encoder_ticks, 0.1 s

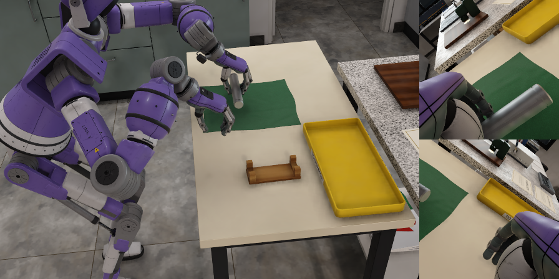R joints 71 58 -18 138 55 -102 49, 453 -237 923, 0 0 -100, 100 0 0, 33, tips 15 23 124, 21 70 125, 4 71 125, -12 72 122. L joints 115 26 -81 112 48 -93 81, 534 5 883, 0 0 -100, -100 0 0, 23, tips 14 -27 124, 22 -65 125, 4 -65 126, -12 -66 122. Torso joints 316. Base. Camera 449 -1270 1692, -1 79 -62, 100 -4 -7
2853,2704,1838,3613,2675,883,2606,33,15,23,124,21,70,125,4,71,125,-12,72,122,3354,2341,1132,3319,2591,984,2969,23,14,-27,124,22,-65,125,4,-65,126,-12,-66,122,316,0,0,2048

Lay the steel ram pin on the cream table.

2853,2704,1839,3615,2676,883,2607,33,15,23,125,21,71,125,4,72,125,-12,72,122,3320,2348,1110,3323,2550,1007,2980,8,15,-54,115,21,-51,121,4,-56,122,-12,-62,120,316,0,0,2048
